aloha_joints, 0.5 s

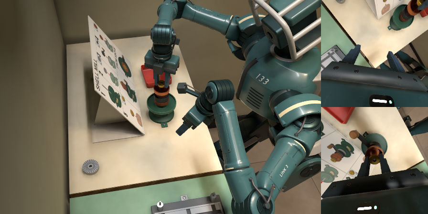R joints 101 33 -79 105 -76 103 -166, 410 -104 988, 0 1 -100, -87 50 0, 27. L joints 84 46 -48 128 -84 102 33, 368 128 1027, 28 -31 -91, -73 -68 0, 78. Torso joints 289. Base. Camera 581 836 1894, -12 -67 -73, -99 17 0
[1.463, 0.804, -0.842, 2.236, -1.465, 1.772, 0.584, 0.71, 1.764, 0.573, -1.381, 1.832, -1.329, 1.802, -2.889, 0.25, 0.289, 0.000, 0.000, 0.000]

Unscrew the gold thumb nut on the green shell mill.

[1.462, 0.805, -0.842, 2.237, -1.466, 1.771, 0.584, 0.71, 1.805, 0.576, -1.431, 1.831, -1.308, 1.767, -2.356, 0.34, 0.290, 0.000, 0.000, 0.000]
